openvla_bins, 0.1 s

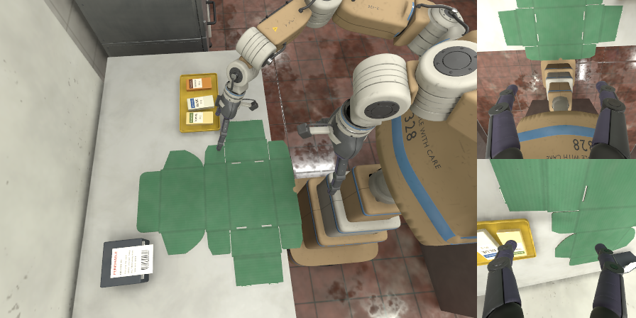R -65 -99 862, -33 55 77, 7 82 -56, 126, tips 0 -74 146, 0 74 147. L 187 -4 567, -1 38 93, -8 -92 38, 126, tips 0 74 146, 0 -74 147. Base. Camera 867, 1 -38 -93

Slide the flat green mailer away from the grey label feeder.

128 129 130 129 128 128 219 128 130 128 128 126 128 120 139 135 136 125 105 220 128 126 128 128 130 128 128 128 128
